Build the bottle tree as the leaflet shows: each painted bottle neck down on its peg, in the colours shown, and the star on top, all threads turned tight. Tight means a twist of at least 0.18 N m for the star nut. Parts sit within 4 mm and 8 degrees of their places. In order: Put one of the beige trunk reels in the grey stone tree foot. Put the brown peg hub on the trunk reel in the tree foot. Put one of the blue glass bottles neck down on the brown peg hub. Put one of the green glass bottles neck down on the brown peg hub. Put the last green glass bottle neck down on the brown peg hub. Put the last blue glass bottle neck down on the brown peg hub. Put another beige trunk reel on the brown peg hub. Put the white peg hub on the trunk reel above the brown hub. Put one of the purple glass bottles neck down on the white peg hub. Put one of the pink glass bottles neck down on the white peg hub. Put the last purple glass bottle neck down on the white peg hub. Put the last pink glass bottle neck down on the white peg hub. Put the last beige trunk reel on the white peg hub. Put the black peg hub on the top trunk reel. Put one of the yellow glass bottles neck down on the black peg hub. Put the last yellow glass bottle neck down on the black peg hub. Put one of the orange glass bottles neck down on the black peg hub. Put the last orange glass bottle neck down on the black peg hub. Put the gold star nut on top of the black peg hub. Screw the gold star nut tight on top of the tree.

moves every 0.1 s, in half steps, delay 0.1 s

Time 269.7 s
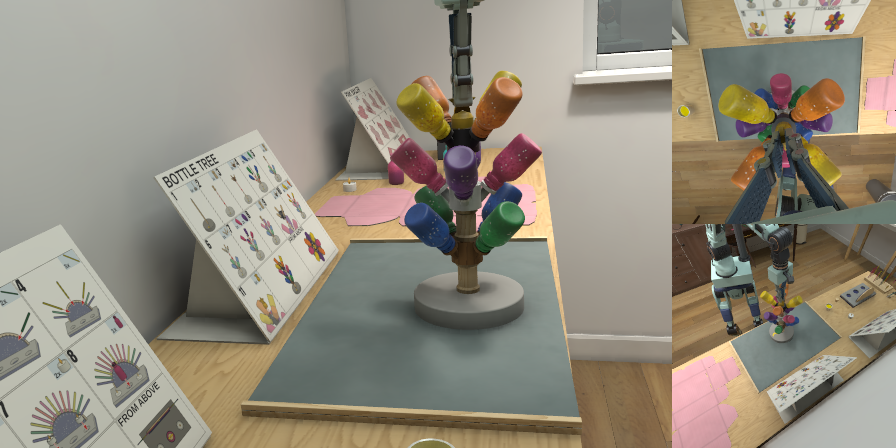C517 R545530504500600501506499600007e630440507

R500508500500516500500
R500508500500512500500
R500508500500512500500
R500508500500512500500
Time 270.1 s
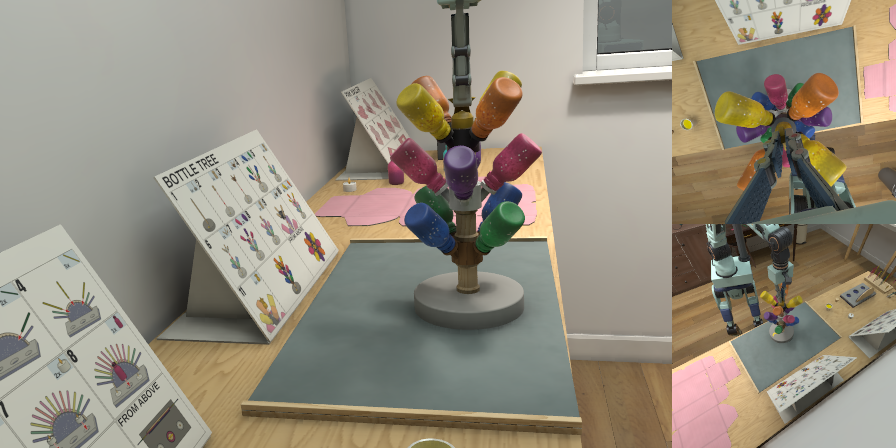C517 R545530504500600501517499599007e630440506

R500508500500510500500
R500508500500508500500
hold
hold
